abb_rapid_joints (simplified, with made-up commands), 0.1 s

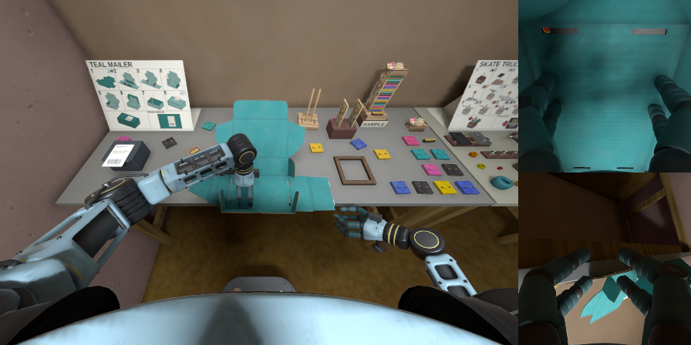R joints -42 31 22 114 93 -54 -154, 350 -292 816, 55 62 -56, -65 74 19, 28, tips 19 -22 131, 19 22 131, -19 22 131, -19 -22 131. L joints 54 20 -71 89 56 -93 -119, 453 47 835, 0 0 -100, 100 -2 0, 105, tips 19 61 131, 19 -60 131, -19 -60 131, -19 61 131. Torso joints 717. Base. Head 0 54. Camera 122 -2 1407, 58 0 -81, 0 -100 0
T_ROB_R: MoveAbsJ [-41.6,31.0,21.7,113.6,93.1,-54.3,-154.3], v10, fine, tool0;
T_ROB_R: g_MoveTo 27.9;
T_ROB_R: Set_thumb [18.6,-22.4,131.4];
T_ROB_R: Set_index [18.6,21.7,131.0];
T_ROB_R: Set_middle [-18.6,22.0,131.2];
T_ROB_R: Set_ring [-18.6,-22.4,131.2];
T_ROB_L: MoveAbsJ [53.8,20.2,-71.5,88.7,56.3,-92.8,-119.3], v10, fine, tool0;
T_ROB_L: g_MoveTo 104.9;
T_ROB_L: Set_thumb [18.6,60.7,131.1];
T_ROB_L: Set_index [18.6,-60.4,131.0];
T_ROB_L: Set_middle [-18.6,-60.2,131.1];
T_ROB_L: Set_ring [-18.6,60.7,131.1];
Set_torso [717.0];
Set_base [0.0,0.0,0.0];
Set_head [0.0,54.4];

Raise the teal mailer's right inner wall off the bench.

T_ROB_R: MoveAbsJ [-39.7,27.2,16.1,110.8,90.2,-50.0,-156.0], v300, fine, tool0;
T_ROB_R: g_MoveTo 28.0;
T_ROB_R: Set_thumb [18.6,-22.3,131.4];
T_ROB_R: Set_index [18.6,21.7,131.1];
T_ROB_R: Set_middle [-18.6,21.9,131.3];
T_ROB_R: Set_ring [-18.6,-22.3,131.2];
T_ROB_L: MoveAbsJ [53.4,20.2,-71.8,88.2,55.9,-92.2,-119.5], v30, fine, tool0;
T_ROB_L: g_MoveTo 101.5;
T_ROB_L: Set_thumb [18.7,59.5,131.7];
T_ROB_L: Set_index [18.6,-57.8,132.4];
T_ROB_L: Set_middle [-18.6,-57.7,131.9];
T_ROB_L: Set_ring [-18.6,59.6,131.5];
Set_base [-0.1,0.1,0.0];
